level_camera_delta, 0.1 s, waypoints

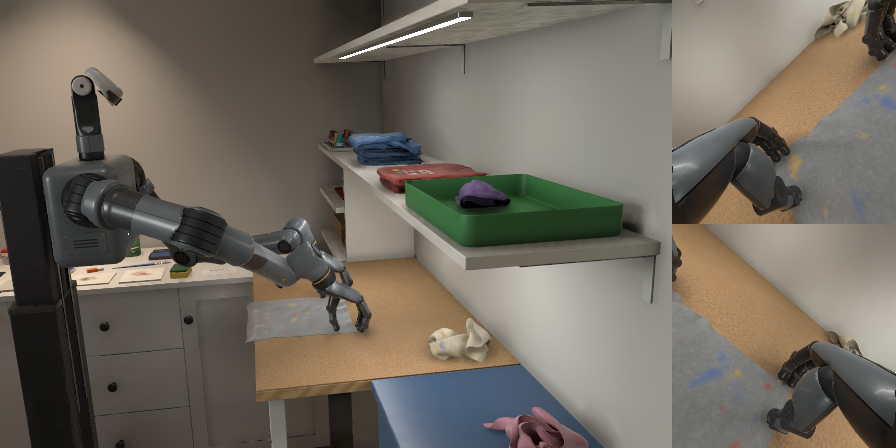R 6 616 1521, -1 100 0, 99 1 17, 42, tips 17 18 123, 26 77 124, 6 77 124, -15 78 121. L -34 615 1775, 0 100 1, -100 0 0, 45, tips 17 -17 123, 26 -78 125, 6 -79 125, -15 -77 121. Base. Camera 1463, -1 22 98, 100 4 0

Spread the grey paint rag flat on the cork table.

R501497500500500500498t500502500i500500500m500500500r500500500 L501499501501500500502t500500500i500496500m500500501r500500500 B500500500
